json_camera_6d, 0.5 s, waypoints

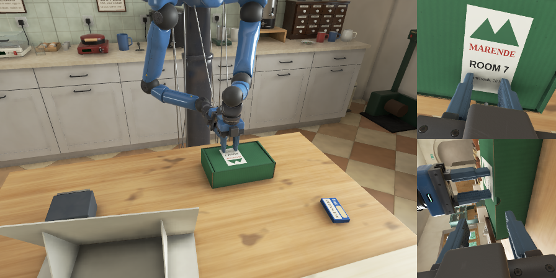R 71 -34 1164, 45 60 -67, -15 79 60, 57. L 84 37 1079, -1 86 52, -96 13 -23, 40. Base. Camera 683, 2 -85 -52
{"right": {"position": [0.071, -0.034, 1.164], "rotation": [-0.880, 0.170, -0.443, -0.151, 0.785, 0.601], "gripper": 0.057}, "left": {"position": [0.084, 0.037, 1.079], "rotation": [0.265, 0.500, -0.825, -0.964, 0.125, -0.234], "gripper": 0.040}, "base": [0.000, 0.000, 0.000]}

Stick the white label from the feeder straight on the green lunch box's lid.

{"right": {"position": [0.071, -0.033, 1.163], "rotation": [-0.880, 0.171, -0.443, -0.151, 0.784, 0.602], "gripper": 0.057}, "left": {"position": [0.084, 0.028, 1.075], "rotation": [0.264, 0.501, -0.824, -0.964, 0.125, -0.233], "gripper": 0.040}, "base": [0.000, 0.000, 0.000]}
